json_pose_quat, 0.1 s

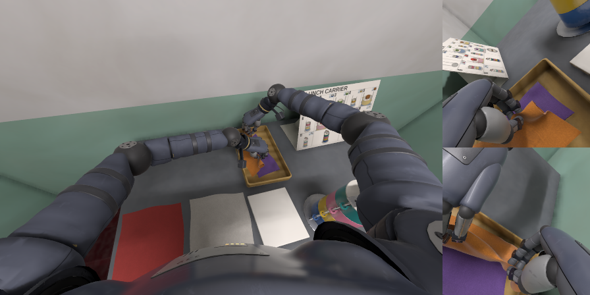R 594 -237 91, 0 -15 -99, 1 99 -15, 0, tips 16 41 123, 20 55 125, 4 55 125, -12 49 122, -28 51 109. L 453 -234 75, 9 -19 -98, 2 98 -19, 0, tips 15 -46 122, 21 -58 125, 4 -57 124, -12 -55 122, -28 -57 109. Base. Head -9 54. Camera 122 -11 657, 58 -9 -81, -15 -99 0
{"right": {"position": [0.594, -0.237, 0.091], "rotation": [0.001, 0.007, 0.997, -0.074], "gripper": 0.000, "thumb": [0.016, 0.041, 0.123], "index": [0.020, 0.055, 0.125], "middle": [0.004, 0.055, 0.125], "ring": [-0.012, 0.049, 0.122], "little": [-0.028, 0.051, 0.109]}, "left": {"position": [0.453, -0.234, 0.075], "rotation": [0.044, 0.004, 0.994, -0.095], "gripper": 0.000, "thumb": [0.015, -0.046, 0.122], "index": [0.021, -0.058, 0.125], "middle": [0.004, -0.057, 0.124], "ring": [-0.012, -0.055, 0.122], "little": [-0.028, -0.057, 0.109]}, "base": [0.000, 0.000, 0.000], "head": [-0.150, 0.950]}

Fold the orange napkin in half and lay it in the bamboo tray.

{"right": {"position": [0.595, -0.247, 0.083], "rotation": [0.000, 0.012, 0.997, -0.079], "thumb": [0.016, 0.052, 0.118], "index": [0.020, 0.047, 0.122], "middle": [0.004, 0.051, 0.123]}, "left": {"position": [0.453, -0.243, 0.069], "rotation": [0.049, 0.008, 0.994, -0.102], "thumb": [0.017, -0.054, 0.118], "index": [0.021, -0.051, 0.122], "middle": [0.004, -0.056, 0.124]}, "head": [-0.150, 0.947]}
